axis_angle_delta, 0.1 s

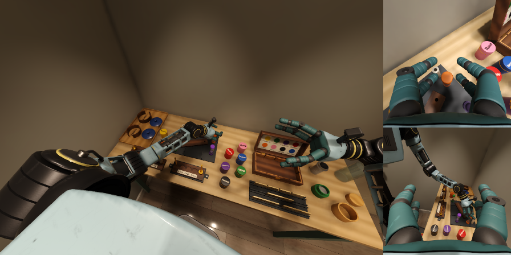R 446 -113 410, -26 96 -12, 95 28 15, 112, tips 19 -66 131, 19 66 131, -19 66 131, -19 -66 131. L 615 127 116, 68 -39 -62, -50 -87 0, 35, tips 19 25 131, 19 -26 131, -19 -26 131, -19 26 131. Base. Camera 122 35 748, 56 30 -78, 47 -88 0

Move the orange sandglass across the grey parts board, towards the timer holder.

right position: 0.0 0.0 0.0; rotation: 0.13 -0.99 -0.05 0.1
left position: 0.0 0.0 -0.6; rotation: 0.59 0.58 0.56 0.1; gripper: 3.5; thumb: 0.0 0.0 0.1; index: 0.0 0.0 0.0; middle: 0.0 0.0 0.0; ring: 0.0 0.0 0.0
